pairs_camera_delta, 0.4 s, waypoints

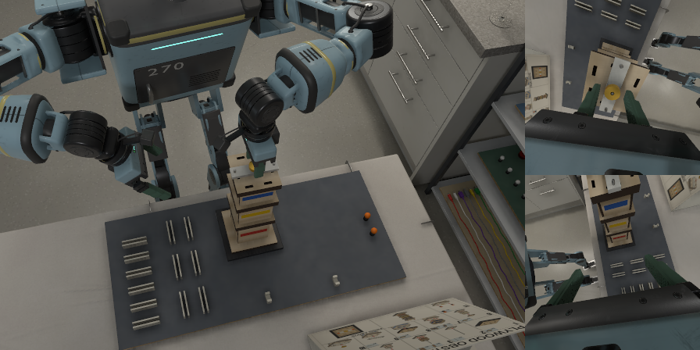R -228 -6 1058, 50 34 80, 26 82 -51, 110. L -17 -26 1068, -6 53 85, -33 -81 49, 43. Base. Camera 1250, 7 -53 -84

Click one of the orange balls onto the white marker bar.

R: position x=+0 y=+0 z=+0 | L: position x=+8 y=-20 z=-28 rotation rx=-0.1 ry=+0.0 rz=+0.0 | base forward=+0 left=+0 turn_left=+0.0
